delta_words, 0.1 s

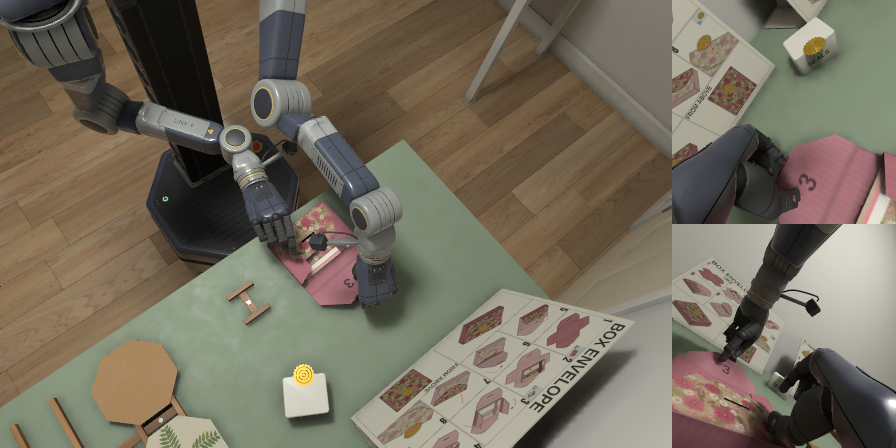R -17 933 330, 34 64 -69, 29 -77 -57, 14, tips 15 26 124, 15 68 125, 6 44 75, -10 41 66, -21 39 59. L 129 953 251, -5 98 20, -23 -21 95, 15, tips 15 -26 125, 15 -68 125, 6 -43 74, -10 -40 66, -22 -39 60. Base. Camera 985, 8 92 38, 100 -8 0

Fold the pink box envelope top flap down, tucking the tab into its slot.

R down 2 tipaway 0 open 7t499492501i499500500m500500501r500500500l500500500 L left 7 up 18 away 7 tipnear 2 tipright 1t500500500i500500500m500500500r500500500l500500500 B500500500
